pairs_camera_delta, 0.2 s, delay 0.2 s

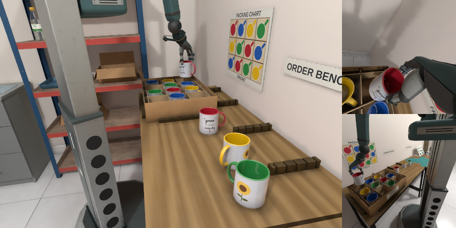R 96 -330 1284, 7 93 37, 64 -33 70, 71, tips 15 4 125, 21 91 126, 4 88 125. Base. Camera 442, -5 -91 -41

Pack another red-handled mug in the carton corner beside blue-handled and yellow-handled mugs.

position x=-14 y=-10 z=+21 rotation rx=+0.3 ry=-2.0 rz=-0.7 grip=-15 thumb thumb_x=+3 thumb_y=+40 thumb_z=-6 index index_x=-1 index_y=-28 index_z=-2 middle middle_x=+1 middle_y=-14 middle_z=-2 | base forward=+0 left=+0 turn_left=+0.0
